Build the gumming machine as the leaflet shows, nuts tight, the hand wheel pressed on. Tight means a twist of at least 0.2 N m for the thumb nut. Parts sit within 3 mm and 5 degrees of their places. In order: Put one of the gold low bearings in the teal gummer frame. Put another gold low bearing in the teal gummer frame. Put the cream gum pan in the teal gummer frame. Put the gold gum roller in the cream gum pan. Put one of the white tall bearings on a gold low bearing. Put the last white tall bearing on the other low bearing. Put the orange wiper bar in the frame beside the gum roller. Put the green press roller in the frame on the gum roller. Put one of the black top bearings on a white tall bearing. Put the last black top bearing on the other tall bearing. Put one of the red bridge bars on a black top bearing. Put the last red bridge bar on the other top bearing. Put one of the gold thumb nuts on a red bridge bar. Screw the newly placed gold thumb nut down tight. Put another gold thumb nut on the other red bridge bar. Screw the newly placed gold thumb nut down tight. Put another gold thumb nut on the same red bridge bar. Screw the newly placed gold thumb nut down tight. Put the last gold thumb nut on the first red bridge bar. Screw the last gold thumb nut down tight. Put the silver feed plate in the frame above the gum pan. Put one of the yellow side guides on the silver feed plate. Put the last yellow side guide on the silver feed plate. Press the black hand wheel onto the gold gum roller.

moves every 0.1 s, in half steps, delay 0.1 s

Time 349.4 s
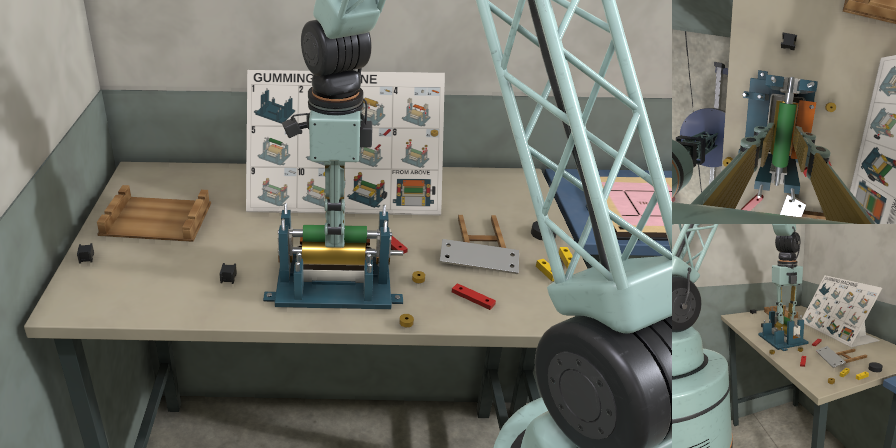C533 R502674516500600500502500600038e532491459

R498484500
R496462500500496500500
R490440499500490500500
R474426498500476500500
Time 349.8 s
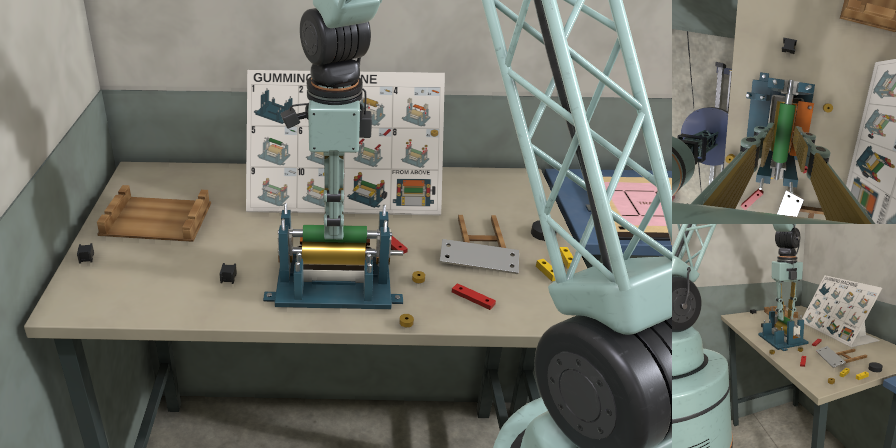C533 R501668516500600500500500600038e534489456

R454422498500460500500
R434438496500444500500
R422460495498434498500
R416484497498428500500
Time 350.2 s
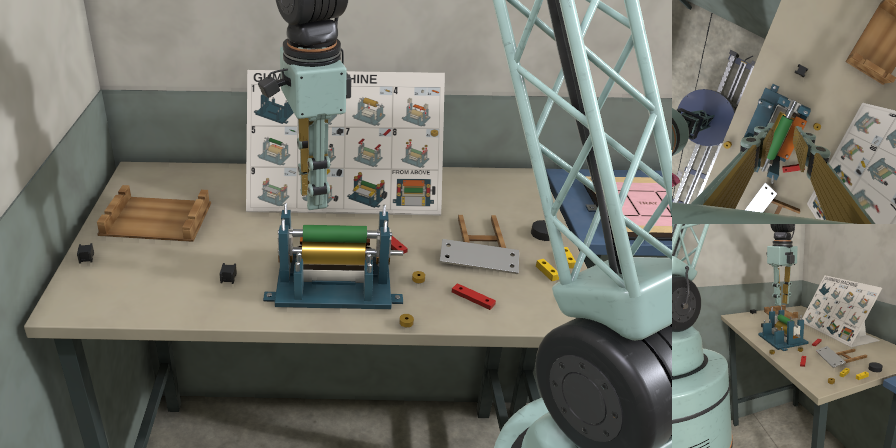C533 R490653515500600501466499594038e534483446

R416498495498426502500
R416510495500426502500
R414522495500426502500
R418544495500428502500
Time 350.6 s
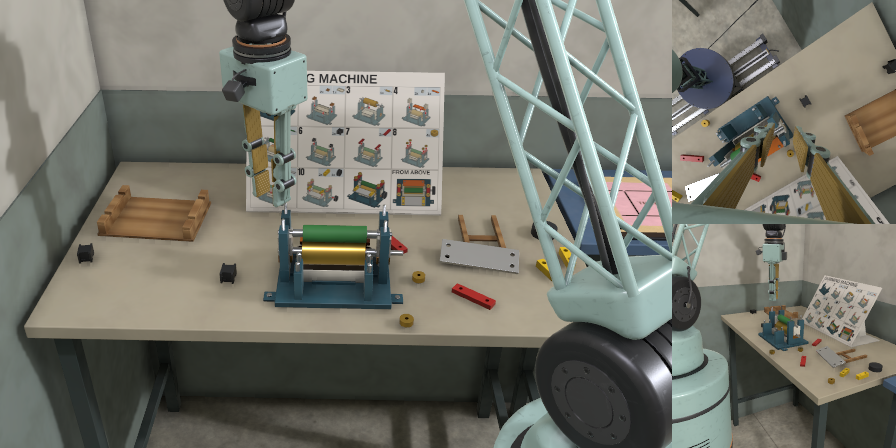C533 R471653514501600501421501561038e524486445

R420568495500430504500
R430590496500440504500
R446598497500454504500
R466592497500470504500
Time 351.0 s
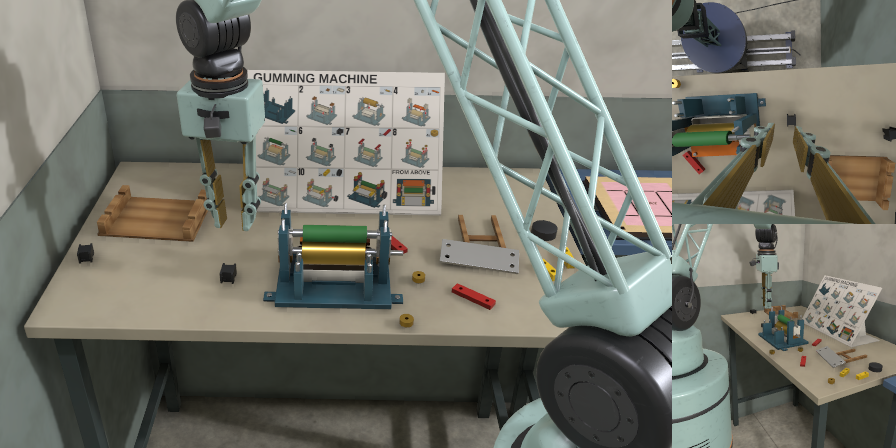C533 R455668513502600500401502517038e510496452

R484572497502486504500
R496544500502496504500
R500522502
R502508500
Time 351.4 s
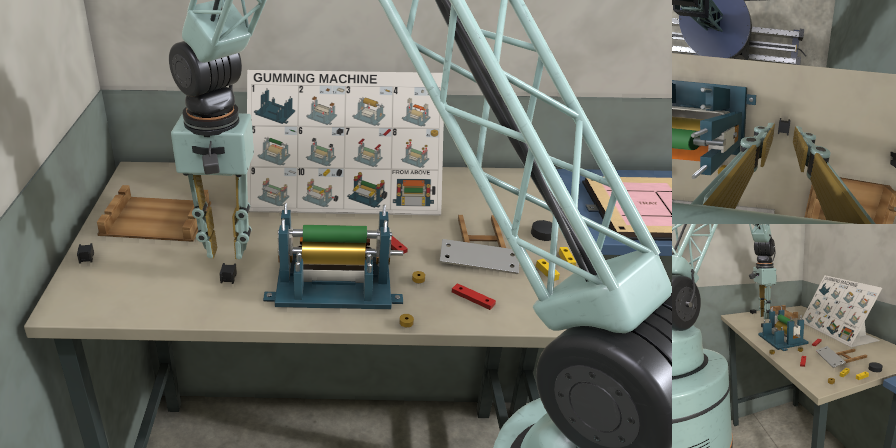C533 R452682513501600500400501506038e501505458

hold
hold
hold
R500506500
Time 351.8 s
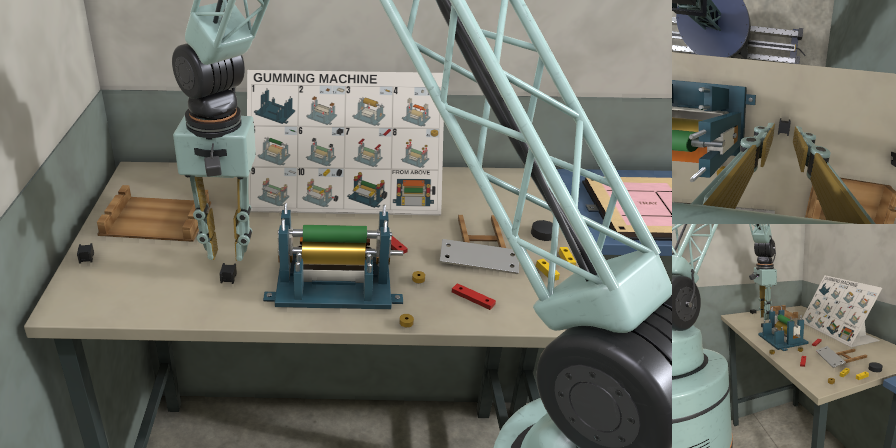C533 R452682513500600500400500506038e501505459

R500510500
R500524498
R500534498
R500542500500498502500
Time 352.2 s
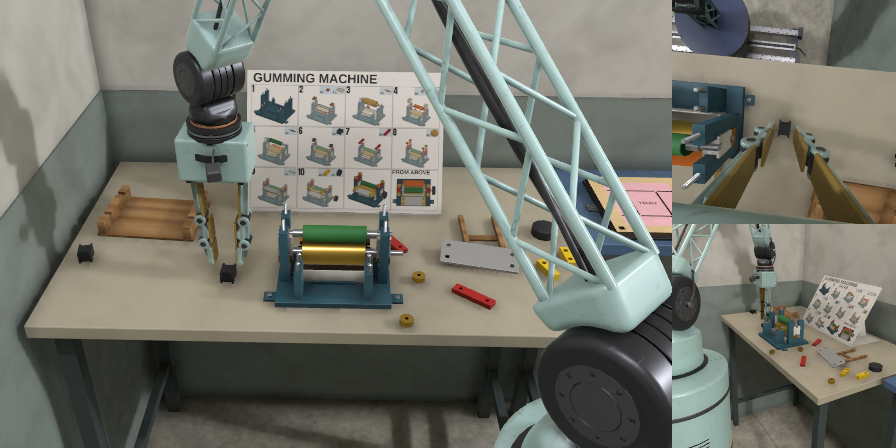C533 R452686513500600500400500507038e500507460

R500538500
R500526498
R498512498500500500476
R500502500
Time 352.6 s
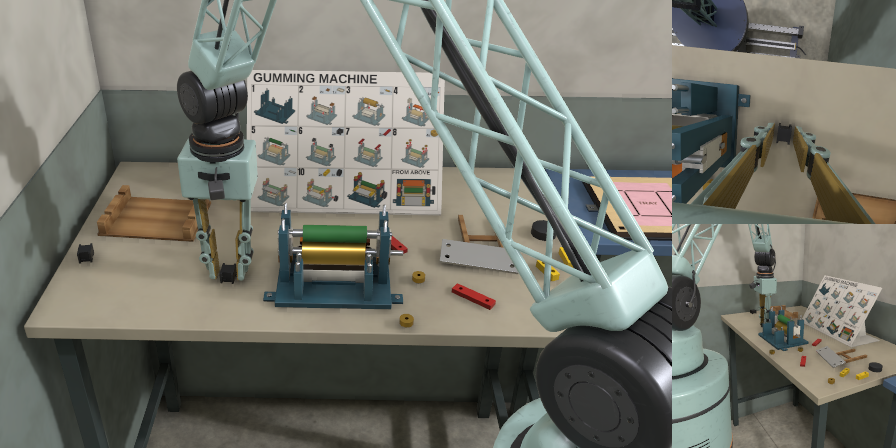C533 R452693512500600500400500506038e498511463

hold
R500500500
hold
hold
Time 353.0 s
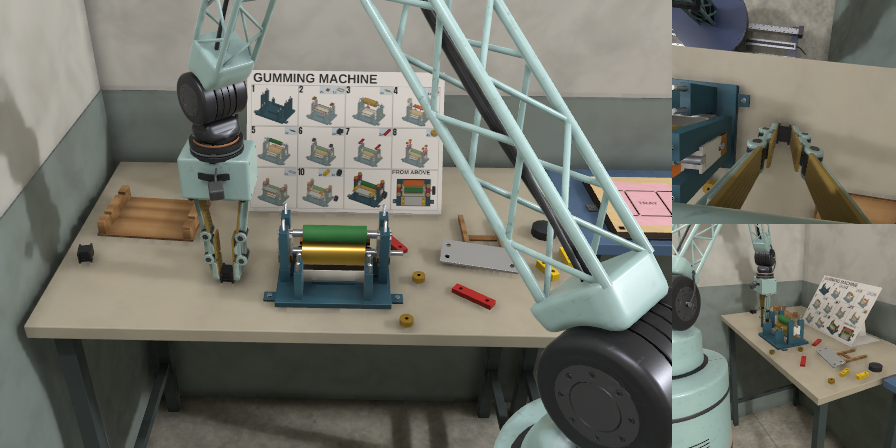C533 R452693513500600500400500506024e497511464

hold
R500496500
R502486500
R504464494
R511442483
